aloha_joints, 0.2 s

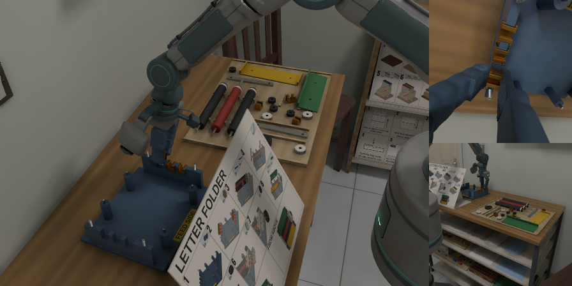R joints -4 52 82 11 36 -2, 713 71 86, 16 13 -98, 5 99 13, 18. Torso joints 245. Base. Camera 275 760 816, 29 -70 -65, -93 -36 -3
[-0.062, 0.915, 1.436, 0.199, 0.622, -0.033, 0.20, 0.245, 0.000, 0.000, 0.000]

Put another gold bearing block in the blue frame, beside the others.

[-0.070, 0.922, 1.421, 0.180, 0.648, -0.008, 0.09, 0.245, 0.000, 0.000, 0.000]
